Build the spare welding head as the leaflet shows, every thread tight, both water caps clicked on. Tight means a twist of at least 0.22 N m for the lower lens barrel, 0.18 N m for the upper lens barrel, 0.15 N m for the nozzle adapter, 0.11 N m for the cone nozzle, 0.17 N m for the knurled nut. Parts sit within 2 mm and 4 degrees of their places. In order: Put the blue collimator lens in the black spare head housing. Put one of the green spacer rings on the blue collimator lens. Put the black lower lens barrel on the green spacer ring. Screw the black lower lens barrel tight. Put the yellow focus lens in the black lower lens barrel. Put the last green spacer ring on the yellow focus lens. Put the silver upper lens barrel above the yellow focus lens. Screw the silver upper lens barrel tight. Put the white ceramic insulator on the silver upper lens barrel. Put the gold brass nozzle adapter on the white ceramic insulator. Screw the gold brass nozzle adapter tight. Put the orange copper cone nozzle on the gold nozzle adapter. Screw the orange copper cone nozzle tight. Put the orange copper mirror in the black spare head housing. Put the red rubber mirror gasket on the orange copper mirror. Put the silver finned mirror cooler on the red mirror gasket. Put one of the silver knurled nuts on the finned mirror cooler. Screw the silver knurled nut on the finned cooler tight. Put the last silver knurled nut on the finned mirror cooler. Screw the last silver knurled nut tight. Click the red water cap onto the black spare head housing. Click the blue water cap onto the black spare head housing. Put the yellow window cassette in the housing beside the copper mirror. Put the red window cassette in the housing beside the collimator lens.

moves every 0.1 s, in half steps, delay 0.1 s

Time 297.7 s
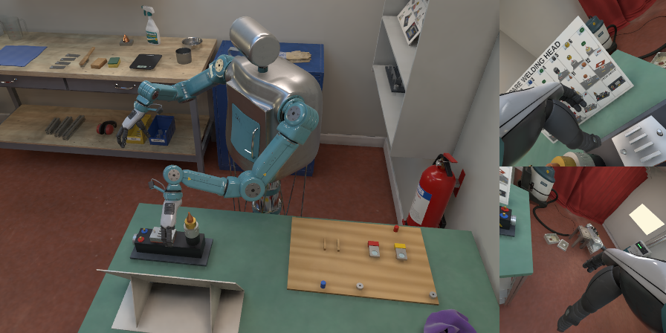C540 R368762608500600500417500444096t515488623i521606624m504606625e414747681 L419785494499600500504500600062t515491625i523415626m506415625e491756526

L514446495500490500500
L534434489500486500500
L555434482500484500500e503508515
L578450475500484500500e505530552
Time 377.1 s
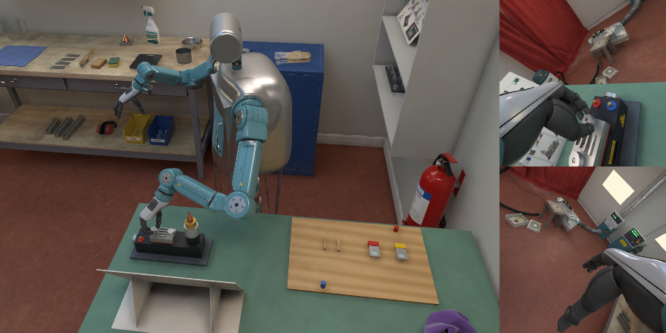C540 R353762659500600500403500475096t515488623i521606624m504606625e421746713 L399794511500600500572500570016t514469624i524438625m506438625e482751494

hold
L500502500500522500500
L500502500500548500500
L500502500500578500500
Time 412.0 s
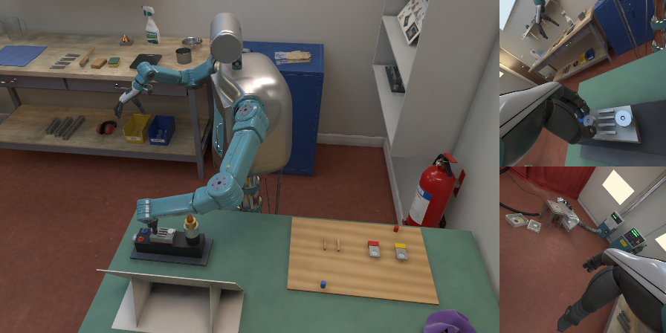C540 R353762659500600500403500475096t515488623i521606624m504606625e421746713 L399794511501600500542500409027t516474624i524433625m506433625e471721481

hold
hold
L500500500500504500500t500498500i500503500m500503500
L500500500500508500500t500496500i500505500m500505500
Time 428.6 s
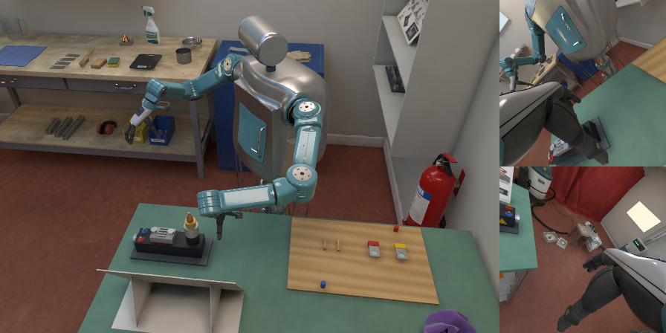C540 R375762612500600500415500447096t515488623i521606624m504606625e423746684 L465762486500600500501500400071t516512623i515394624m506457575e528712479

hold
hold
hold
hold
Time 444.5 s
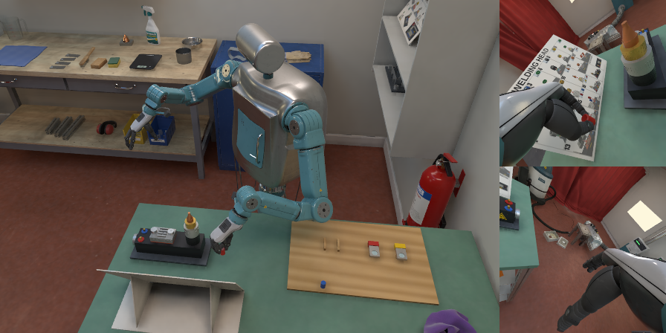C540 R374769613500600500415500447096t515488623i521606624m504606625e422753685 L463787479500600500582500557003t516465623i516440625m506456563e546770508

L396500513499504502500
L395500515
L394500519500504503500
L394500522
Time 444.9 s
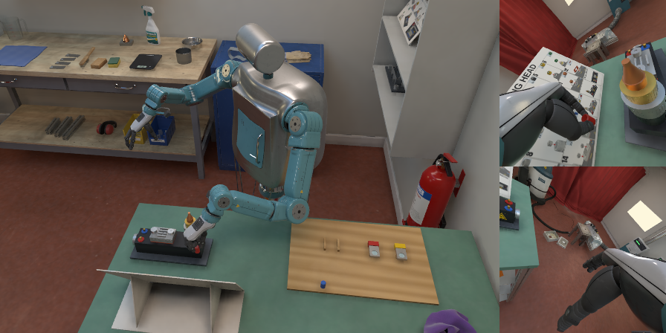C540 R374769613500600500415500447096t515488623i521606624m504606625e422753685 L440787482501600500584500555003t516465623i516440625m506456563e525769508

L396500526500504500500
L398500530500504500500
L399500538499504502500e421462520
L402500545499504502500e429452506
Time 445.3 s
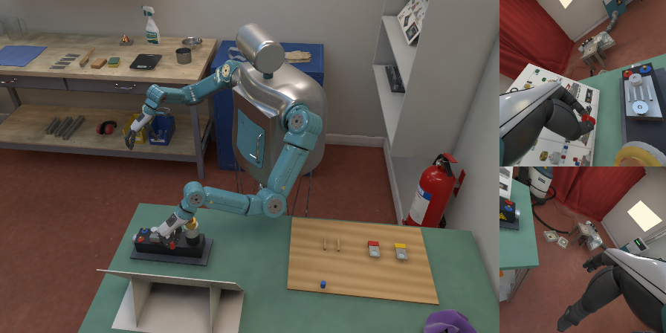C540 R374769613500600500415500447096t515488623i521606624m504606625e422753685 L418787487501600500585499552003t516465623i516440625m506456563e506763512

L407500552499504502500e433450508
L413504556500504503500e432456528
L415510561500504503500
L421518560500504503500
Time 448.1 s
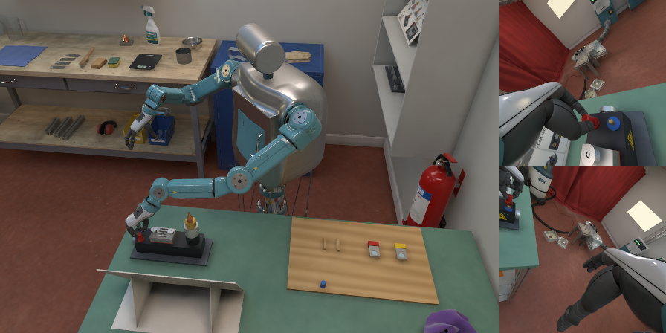C540 R374769613500600500415500447096t515488623i521606624m504606625e422753685 L386799508499600499588502547003t516466624i516440625m506455563e481746523

L500516500
L500514500
L500516500500500500500
hold
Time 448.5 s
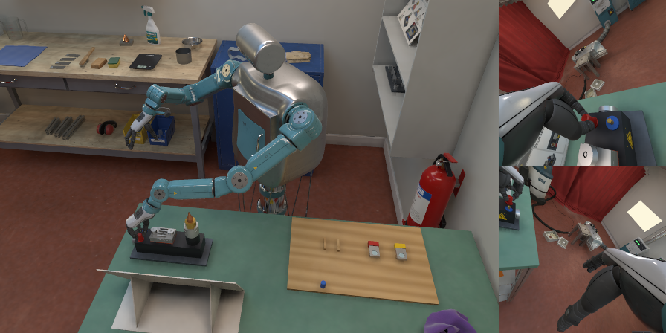C540 R375769613500600500415500447096t515488623i521606624m504606625e422753685 L386800508498600499588502547003t517466624i516440625m506455563e480746524

hold
L500506500
L500500500
hold
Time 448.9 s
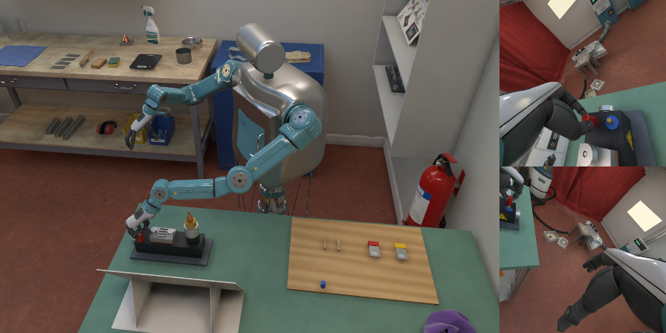C540 R375769613500600500415500447096t515488623i521606624m504606625e422753685 L386800507498600499588502547003t517466624i516440625m506455563e481747524

hold
Lt502469486
hold
Lt501476491i504524490
L500500500500504500500t500492497i501508497
L500500500500506500500t500501500i499500500
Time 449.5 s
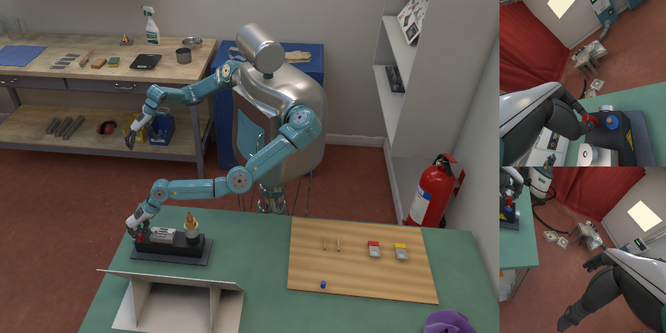C540 R374769613500600500415500447096t515488623i521606624m504606625e422753685 L386800507498600499588502547004t517466624i516440625m506455563e481747524

Lt500501500i499499500
Lt500502500i499499500
Lt500502500i500498500
hold
L500496500t501502500i500498500
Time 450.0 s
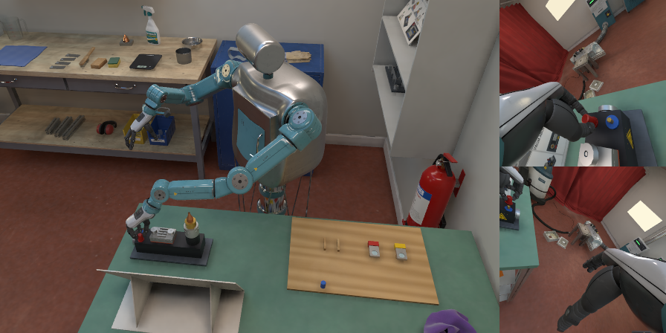C540 R374769613500600500415500447096t515488623i521606624m504606625e422753685 L386800508498600499589502545008t517469624i516437625m506455563e481747523

L502478497t500503500m500500502
L510458490t499503500m500502504
L534458466i499499500m500503506
L563470442m500500505
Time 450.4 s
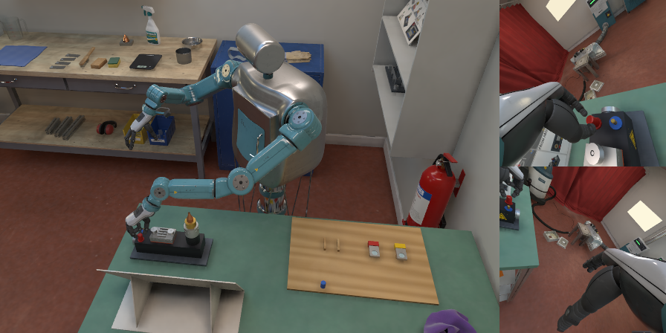C540 R374769613500600500415500447096t515488623i521606624m504606625e422753685 L387796507498600499589502545012t517472624i516435625m506456565e482747521

L580480433t499500500i500499500m500500504
L586482438m500500503e580522436
L592488447501500498500m500501504
L590492456m500500502
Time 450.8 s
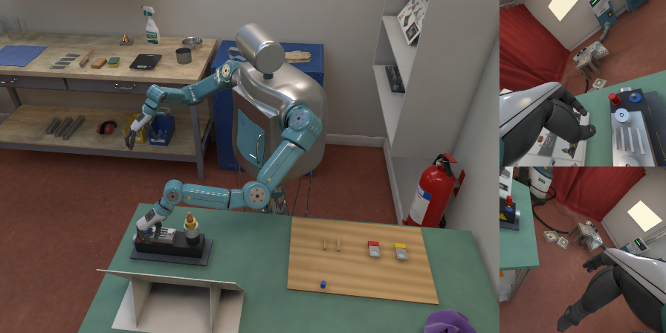C540 R374769613500600500415500447096t515488623i521606624m504606625e423753685 L402790494498600499589503545012t516473624i515434625m507457570e497753508

L558496474m500500502
L522500492m500499502
hold
hold
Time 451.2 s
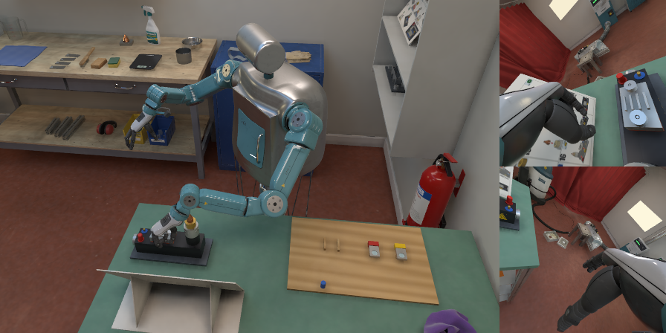C540 R375769613500600500415500447096t515488623i521606624m504606625e423753685 L414789488498600499589502545012t516472624i516434625m507457573e508755502

hold
hold
Le498506506
Le494518521
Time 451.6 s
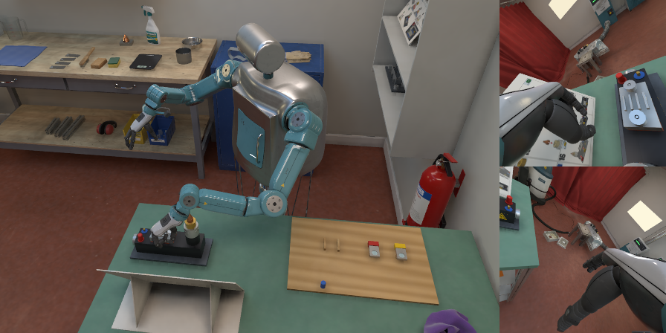C540 R374769613500600500415500447096t515488623i521606624m504606625e423753685 L414789488499600499589502545012t516472624i516434625m507457574e508755502

L500500500e490526533
Le489526537
Le489522534
hold
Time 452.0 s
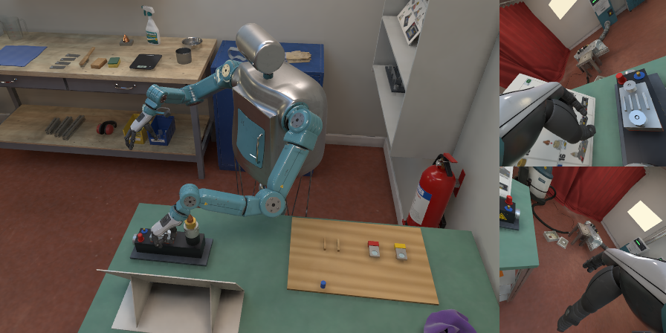C540 R374769613500600500415500447096t515488623i521606624m504606625e423753685 L414789488498600499589502545012t516472624i516434625m507457574e506760508

hold
L528502494
L559504490
L588506485
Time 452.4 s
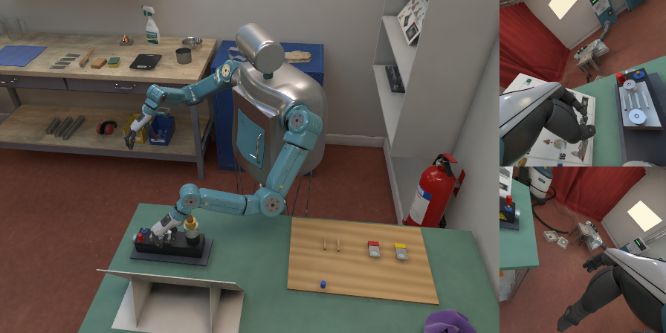C540 R374769613500600500415500447096t515488623i521606624m504606625e423753685 L416789488499600499589502545012t516472624i516434625m507457574e507762509

L603506481
L609506481
L610506482501498498500
L612506480
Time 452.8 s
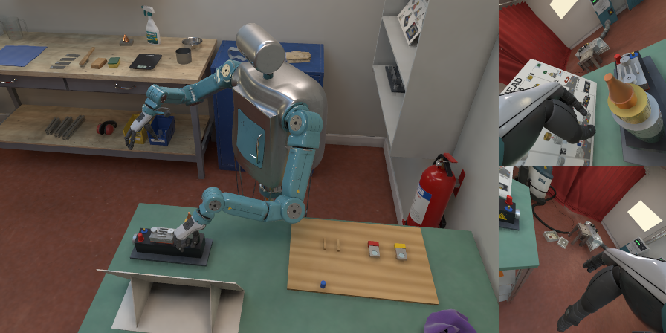C540 R374769613500600500415500447096t515488623i521606624m504606625e423753685 L437790484498600499589502545012t516472624i516434625m507457574e527767506

L612506480
L612506480
L610506479
L609506481
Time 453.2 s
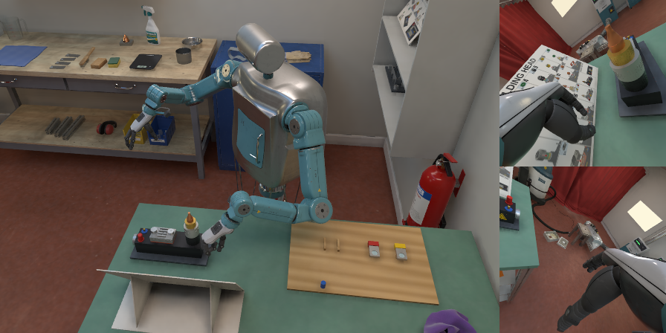C540 R374769613500600500415500447096t515488623i521606624m504606625e423753685 L460792480498600499589502546012t516472624i516434625m507457574e551766504

L609506481e604472520
L610506482
L612506480
L610508479500498497500
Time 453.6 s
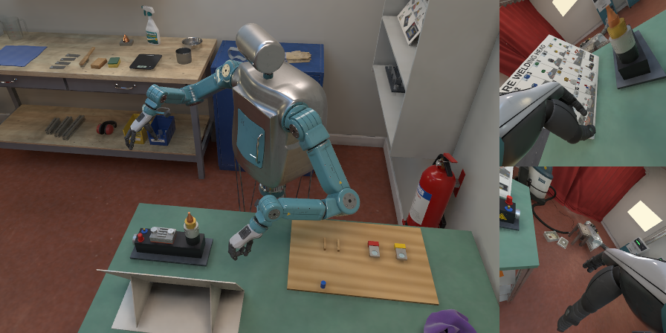C540 R374769613500600500415500447096t515488623i521606624m504606625e423753685 L484793476498600499589502546012t516472624i516434625m507457574e574760508

L610508479
L610508482
L610506482e555480560
L612506480
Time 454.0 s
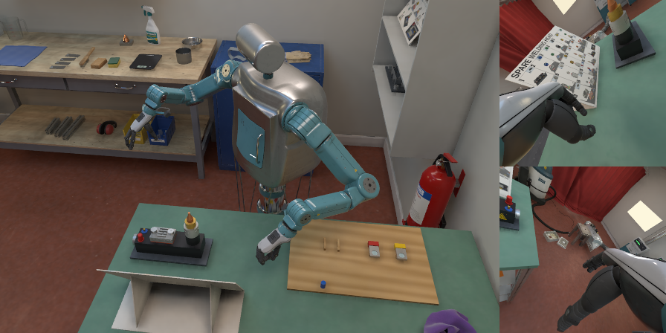C540 R374769613500600500415500447096t515488623i521606624m504606625e423753685 L507794472499600499589502546012t516472624i516434625m507457574e591754519

L610508479
L610508479501498498500
L609508481
L608514482
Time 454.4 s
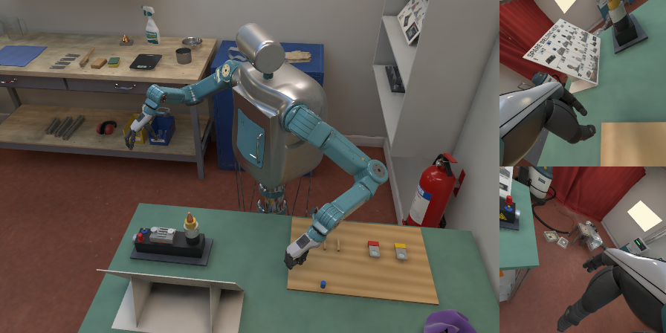C540 R374769613500600500415500447096t515488623i521606624m504606625e423753685 L531795467499600499588501547012t516472624i516434625m507457574e600749531

L602522483500500497500e505504532
L574532487e490524523
L542536492e486526512
L518524496
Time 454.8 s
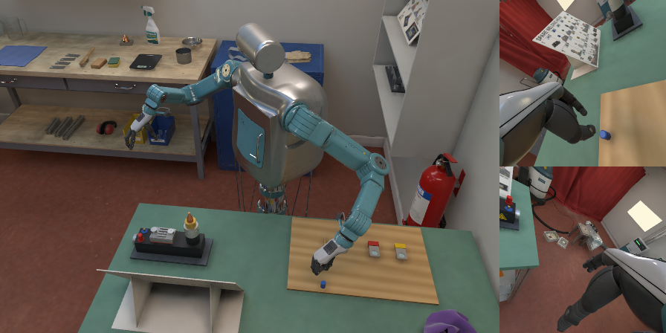C540 R374769613500600500415500447096t515488623i521606624m504606625e423753685 L551800464499600499588501547012t516472624i516434625m507457574e602750538

hold
hold
hold
hold
hold
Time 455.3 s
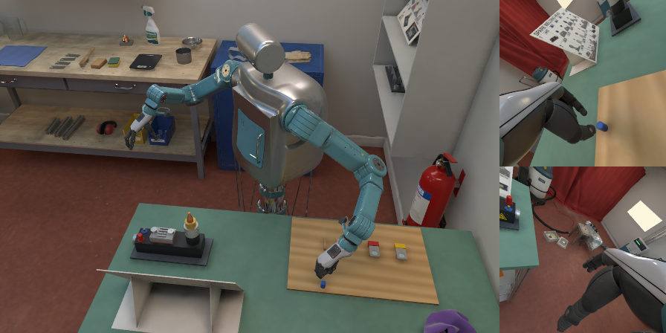C540 R374769613500600500415500447096t515488623i521606624m504606625e423753685 L554803463500600499588500547012t516472624i516434625m507457574e601751539

hold
L500522500
L499542502
L499552502
L498548499
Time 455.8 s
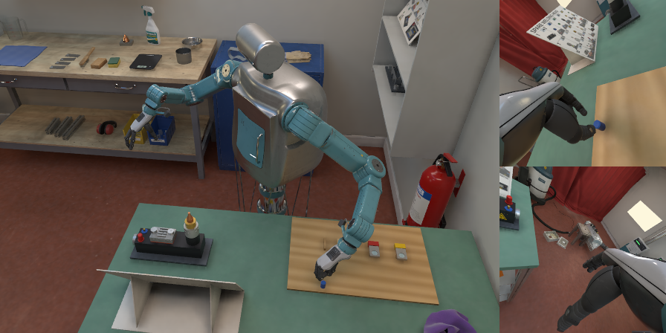C540 R374769613500600500415500447096t515488623i521606624m504606625e423753685 L554807464500600499588500547012t516472624i516434625m507457574e600753539

L500538500
L500526500
hold
L500504500
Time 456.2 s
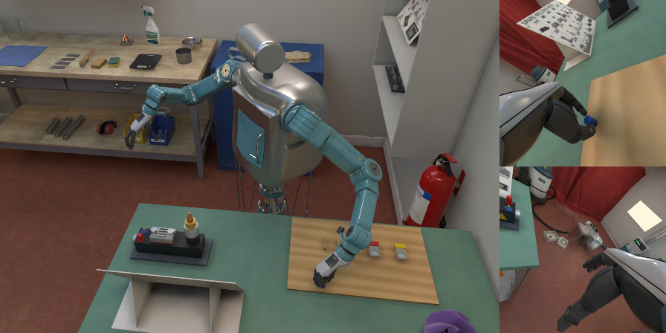C540 R374769613500600500415500447096t515488623i521606624m504606625e423753685 L553815463500600499588500547012t516472624i516434625m507457574e597756539

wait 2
Lt500497500i500504500
L500502500
Lt500497500i500504500
L500504500t499497500i500505500
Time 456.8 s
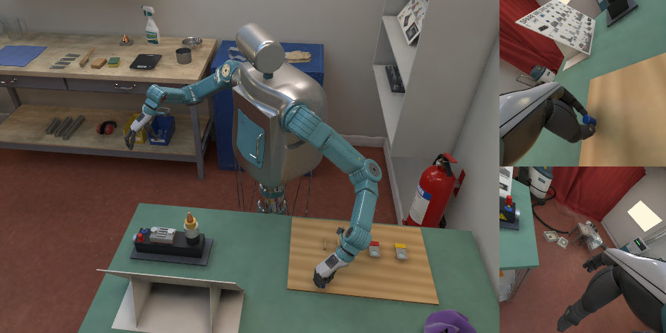C540 R374769613500600500415500447096t515488623i521606624m504606625e423753685 L553816463500600499588500547009t516471624i516436625m507457574e597756539

Li500505500
L500502500t500497500i500501500
L500504500t501490497i502511496m500500499
L500500500t503477492i504523490m500500497
